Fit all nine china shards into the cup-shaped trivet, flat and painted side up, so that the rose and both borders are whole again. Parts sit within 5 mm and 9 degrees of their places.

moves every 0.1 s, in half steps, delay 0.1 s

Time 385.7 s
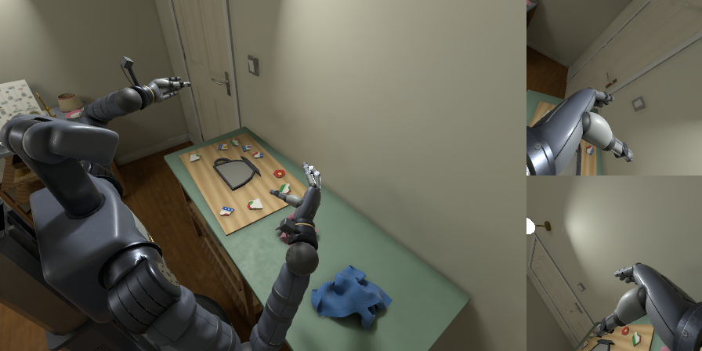C540 R515616381455504589581459543096t515488623i521606624m504606625r487607622l472604602e484689291 L426581477585509551552483416096t515512623i521394624m504394625r487393622l472396602e338607468

hold
R500496500 L500496500
R500486500e500486500 L500486500e500486500
R500470500e498470501 L500470500e500470500
R499458498e500458500 L499458498e500458500
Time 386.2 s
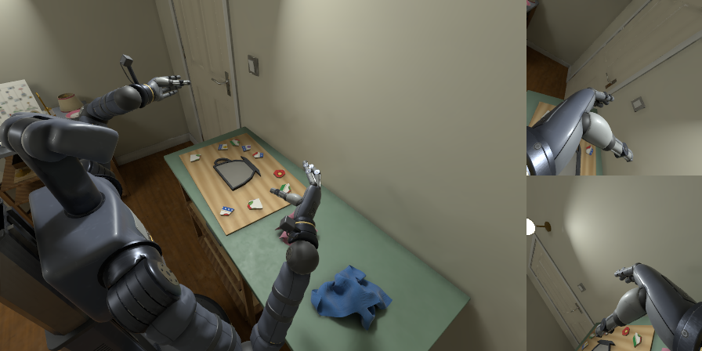C540 R515614381455504589581459543096t515488623i521606624m504606625r487607622l472604602e485688291 L426579477585509551552483416096t515512623i521394624m504394625r487393622l472396602e338606468

R499448498e506454500 L497450499e503454501
R500448500e506454500 L500450500e503454501
R500454500e504454501 L500452500e502456499
R500458500e500458500 L500456500e500458500
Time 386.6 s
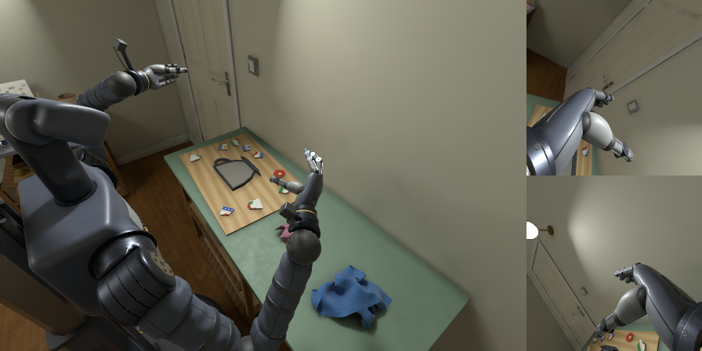C540 R515603381455504589581459543096t515488623i521606624m504606625r487607622l472604602e486678292 L426568477585509551552483416096t515512623i521394624m504394625r487393622l472396602e338596468

R500458500e498458501 L500458500e500458500
R500458500e498458501 L500458500e500456500
R500458500e500458500 L500458500e500458500
R500458500e500458500 L500458500e500458500
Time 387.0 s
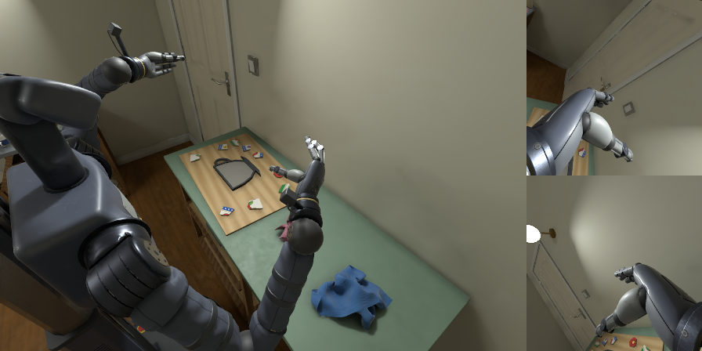C540 R515594381455504589581459543096t515488623i521606624m504606625r487607622l472604602e486669292 L425559477585509551552483416096t515512623i521394624m504394625r487393622l472396602e338587468

R500460500e497458499 L500460500e500458500
R500462500e496460499 L500462500e497458499
R500468500e491464499 L499468498e496462499
R500478500e491474499 L499478498e496472499
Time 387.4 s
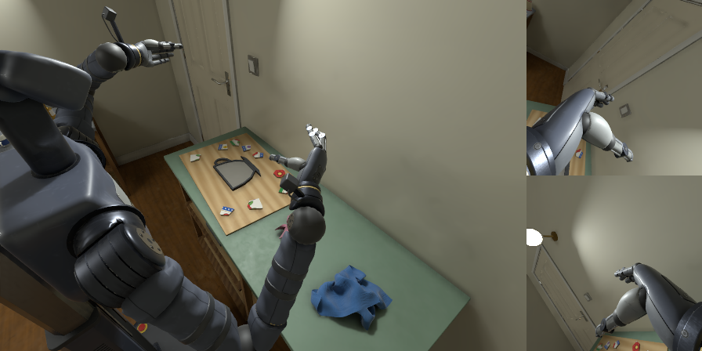C540 R515585381455504589581459543096t515488623i521606624m504606625r487607622l472604602e485660292 L426550477585509551552483416096t515512623i521394624m504394625r487393622l472396602e338578468

L500492500
hold
R500500500
hold
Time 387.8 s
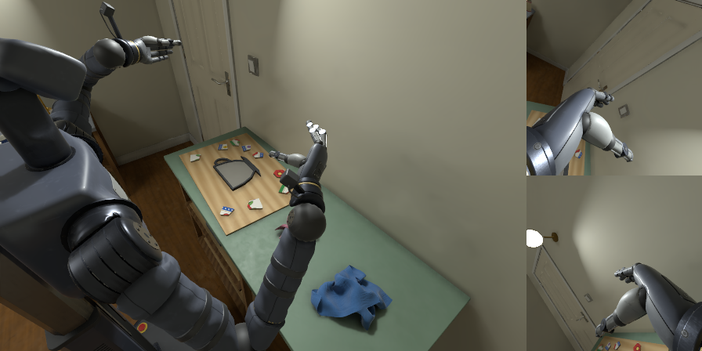C540 R515584381455504589581459543096t515488623i521606624m504606625r487607622l472604602e484656291 L426549477585509551552483416096t515512623i521394624m504394625r487393622l472396602e338574468

hold
B500500498
B500500490
B500500478
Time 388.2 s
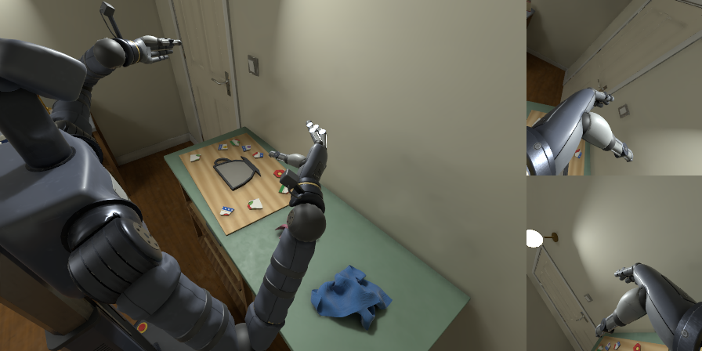C540 R515584380455504589581459542096t515488623i521606624m504606625r487607622l472604602e484656291 L426548477585509551552483416096t515512623i521394624m504394625r487393622l472396602e338574468

B500500464
R503500497 B500500452
R502500495 L503498497 B500500442
L503500497 B500500434
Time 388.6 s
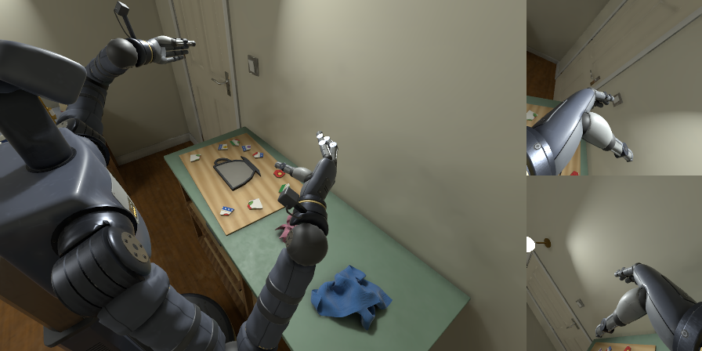C540 R520584365466504594585459533096t515488623i521606624m504606625r487607622l472604602e479656282 L442548472591509541542483411096t515512623i521394624m504394625r487393622l472396602e351574472

B500500428
R499500498 L502500499 B500500425
B500500424
B500500424
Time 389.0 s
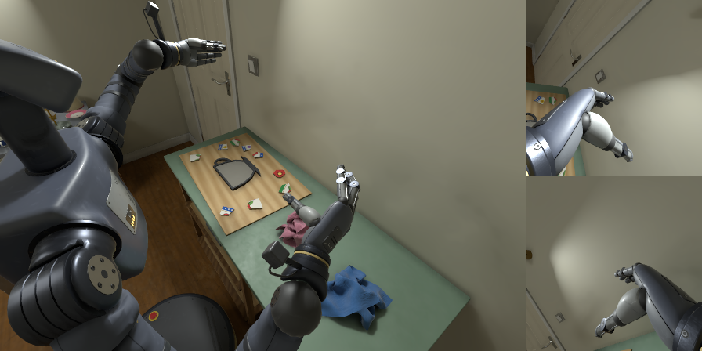C540 R522584336487504599590459514096t515488623i521606624m504606625r487607622l472604602e466656264 L470548457598509520521483404096t515512623i521394624m504394625r487393622l472396602e380574477

B500500427
B500500433
B500500441
B500500451
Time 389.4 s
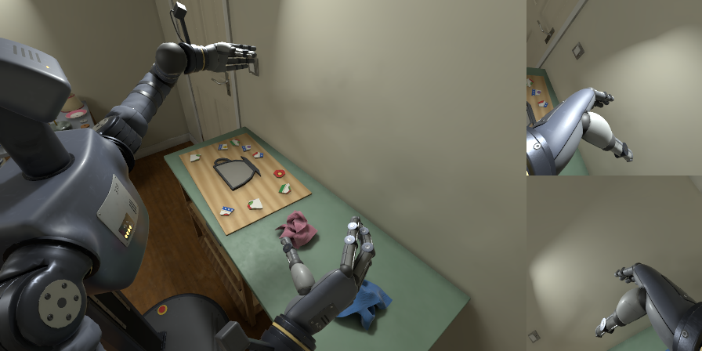C540 R519584308508504600591459494096t515488623i521606624m504606625r487607622l472604602e448656250 L494548437600509499501483401096t515512623i521394624m504394625r487393622l472396602e411574476

R499498503 B500500462
L497498503 B500500475
R501498504 B500500488
L497500503
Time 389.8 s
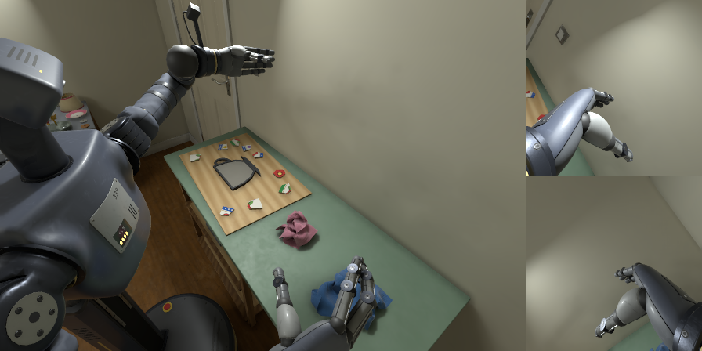C540 R516584295518504598590459485096t515488623i521606624m504606625r487607622l472604602e437656243 L503548426599509489491483402096t515512623i521394624m504394625r487393622l472396602e427574472

R499500504
L499500503
hold
hold
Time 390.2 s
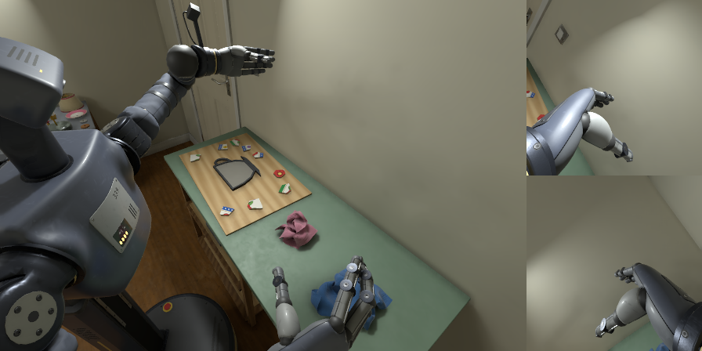C540 R516584295519504598590459485096t515488623i521606624m504606625r487607622l472604602e437656243 L503548426599509489490483402096t515512623i521394624m504394625r487393622l472396602e428574472

hold
Lm500503500
Li498500500m500520498r500513502l500503502
Li496500500m500547483r501546492l502524507
Li495500500m502555459r502561468l506556494
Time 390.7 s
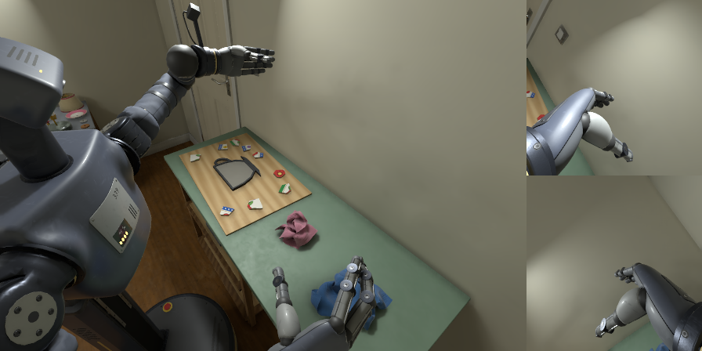C540 R516584295518504598590459485096t515488623i521606624m504606625r487607622l472604602e437656243 L503548427599509489491483402096t515512623i521394624m504401625r487396622l472396603e427574472

Lm503538455r502548450l507560465
Li498500500m502514468r502520459l504536454
Ll501508468
Ll500499486
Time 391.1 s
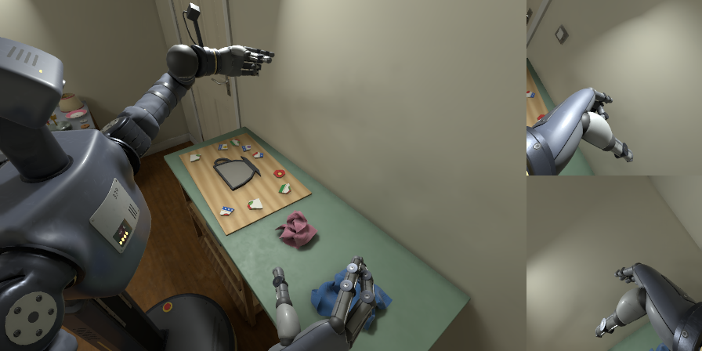C540 R516584295518504598590459485096t515488623i521606624m504606625r487607622l472604602e437656243 L503548426599509489491483402071t515512623i516396624m506456578r490460576l479462574e427574472

Lr500500494l501499494
hold
L503504497496502501500r500500498
L510510492492506503500r500500499
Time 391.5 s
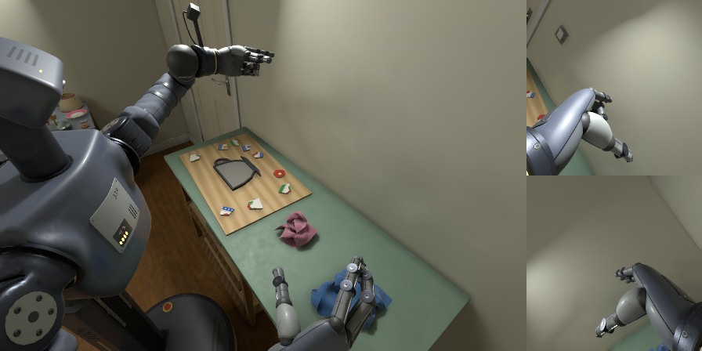C540 R516584295518504598590459485096t515488623i521606624m504606625r487607622l472604602e437656243 L503548426599509489491483402072t515512623i515394624m506456575r490460568l479461560e427574472

L517518488489510504500
L524524483482512504500
L526532478477514506500
L530536470471518508500
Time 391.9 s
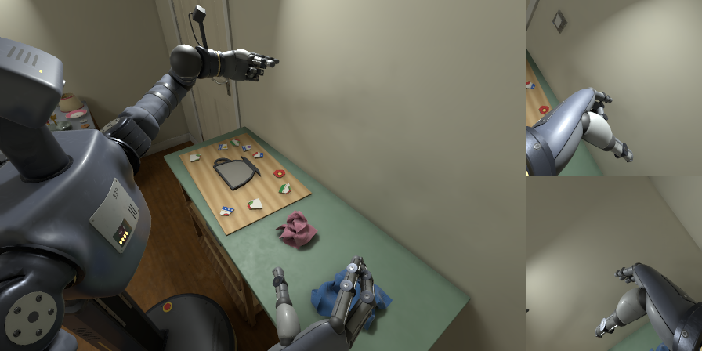C540 R516584295518504598590459485096t515488623i521606624m504606625r487607622l472604602e437656243 L506551424598510483486476404072t515512623i515394624m506456575r490460567l479461559e428575472

L532542465463520511500
L533548461458520513500
L532554457450520515500
L530556453442522516500
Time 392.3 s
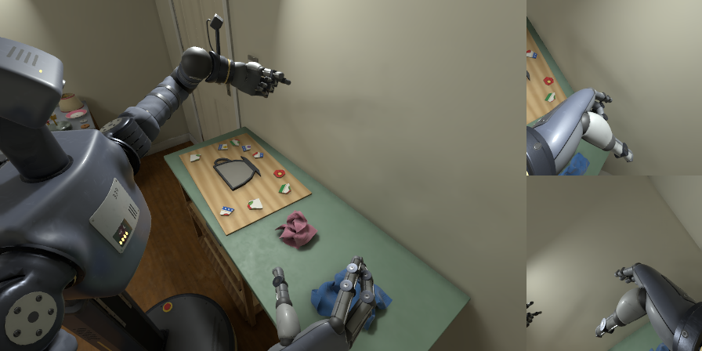C540 R516584295518504598590459485096t515488623i521606624m504606625r487607622l472604602e437656243 L512560417594510468476453415072t515512623i515394624m506456575r490460566l479461559e429578472

L527554450433520519500
L524552447426516524500
L522548448418512527500e506530500
L521544450411508529500e503536501
